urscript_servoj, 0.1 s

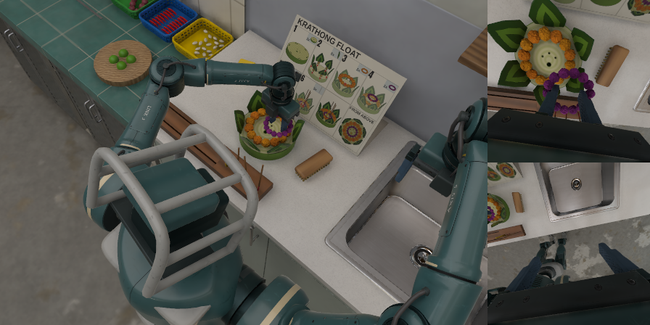R joints -12 146 39 72 -37 115 -159, 371 -305 1456, 0 0 -100, 0 -100 0, 110. L joints 100 28 -102 77 -79 84 -139, 545 147 1079, 0 -1 -100, -11 -99 1, 37. Torso joints 493. Base. Camera -86 -271 2109, 38 34 -86, 66 -75 0
servoj([-0.2056, 2.5526, 0.6789, 1.2649, -0.6522, 2.0027, -2.7684]) # right
rq_move(0) # right
servoj([1.7412, 0.4860, -1.7851, 1.3427, -1.3851, 1.4720, -2.4181]) # left
rq_move(169) # left
set_torso([0.493])
set_base([0.000, 0.000, 0.0000])

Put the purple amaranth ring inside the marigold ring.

servoj([-0.2052, 2.5517, 0.6784, 1.2661, -0.6528, 2.0025, -2.7685]) # right
servoj([1.7215, 0.5103, -1.8204, 1.2150, -1.3792, 1.4589, -2.4767]) # left
rq_move(160) # left
